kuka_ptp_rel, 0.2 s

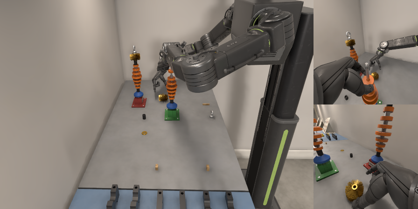R joints 22 48 -35 70 106 -57 -34, 480 -273 67, -29 50 -82, 87 50 -1, 51, tips 13 -4 104, 13 82 106, 6 37 62, -8 34 56, -18 33 50. L joints 72 34 -88 114 71 -40 52, 415 -70 267, -37 -43 -82, -76 65 0, 15, tips 12 -20 104, 12 -59 105, 5 -38 53, -8 -35 47, -18 -35 42. Torso joints 840. Base. Camera 412 975 663, 7 -87 -49, -100 -5 -4

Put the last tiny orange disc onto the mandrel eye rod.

L: PTP_REL {A1 -0.30, A2 -0.09, A3 -0.55, A4 -0.31, A5 -0.49, A6 0.61, A7 -0.03}
L: GRIP(0.4)
